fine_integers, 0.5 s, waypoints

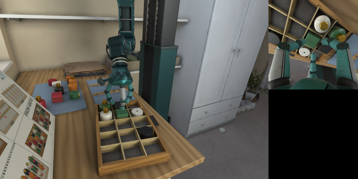R 189 228 850, 1 0 -100, -17 -99 0, 53, tips 0 -34 153, 31 18 152, -31 18 153. Base. Camera 382 768 1179, -39 -82 -42, -91 42 3
18899,22776,85044,-31259,2678,-105,5331,0,-3367,15274,3107,1794,15220,-3059,1766,15250,0,0,0

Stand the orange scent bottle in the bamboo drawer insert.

26102,15598,88527,-31008,5064,-94,3141,0,-2226,15151,2033,1218,15127,-1980,1174,15154,-3,-1,-2
